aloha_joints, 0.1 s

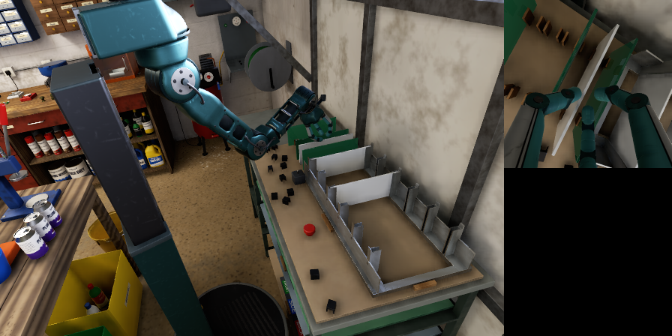R joints -10 29 83 25 -73 111, 640 117 139, 40 -14 -91, -32 -95 0, 22, tips 0 -19 153, 16 10 152, -17 10 152. Torso joints 768. Base. Camera -77 -730 766, 33 75 -57, 86 -49 -14
[-0.182, 0.509, 1.452, 0.435, -1.281, 1.940, 0.15, 0.000, -0.019, 0.153, 0.016, 0.010, 0.152, -0.017, 0.010, 0.152, 0.768, 0.000, 0.000, 0.000]

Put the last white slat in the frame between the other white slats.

[-0.181, 0.507, 1.450, 0.438, -1.277, 1.936, 0.15, 0.000, -0.019, 0.153, 0.017, 0.010, 0.152, -0.017, 0.010, 0.152, 0.768, 0.000, 0.000, 0.000]
